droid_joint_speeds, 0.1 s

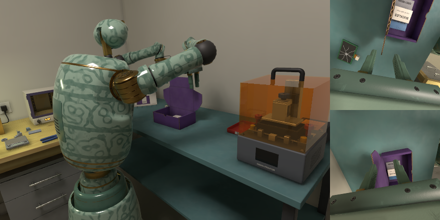R joints 126 23 -95 87 -114 117 -76, 554 -101 230, 4 -5 -100, -98 -18 -3, 40. L joints 119 41 -85 98 143 -117 16, 540 175 226, 3 -11 -99, -99 -15 -2, 40. Torso joints 193. Base. Camera -210 -938 435, 53 80 -28, 82 -57 -7

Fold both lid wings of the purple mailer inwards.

[-0.01, -0.14, -0.07, -0.35, 0.01, -0.03, -0.20, 0.64, 0.02, -0.01, -0.01, 0.02, 0.01, 0.00, 0.03, 0.64, 0.000, 0.000, 0.000, 0.00]
